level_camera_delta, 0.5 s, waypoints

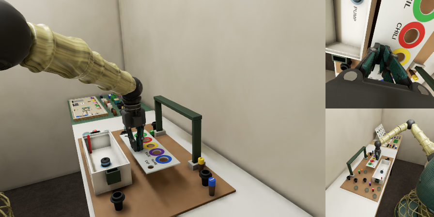R -123 393 787, 1 100 -1, 90 -1 43, 11. Base. Camera 538, -1 30 95, 100 5 0

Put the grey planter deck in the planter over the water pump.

R363474570501500500489 B500500500
